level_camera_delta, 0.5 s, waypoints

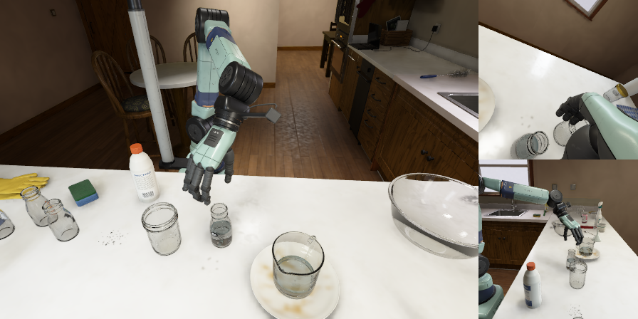R -58 373 452, 0 100 0, -60 0 -80, 68, tips 10 8 124, 21 90 126, 4 91 125, -12 91 122, -28 104 102. Camera 554, -1 55 84, 100 3 0

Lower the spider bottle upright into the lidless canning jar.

R500500500500500500528t505480500i503515499m502515500r501450448l507435459
